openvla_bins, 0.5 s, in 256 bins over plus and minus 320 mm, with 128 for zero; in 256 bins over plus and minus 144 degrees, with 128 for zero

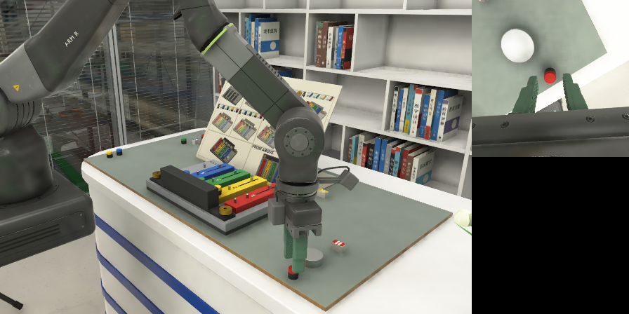R 102 176 732, 1 94 34, 20 33 -92, 34. Base. Camera 465, -1 -94 -34

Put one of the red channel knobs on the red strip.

128 135 131 128 128 128 0 128 128 128
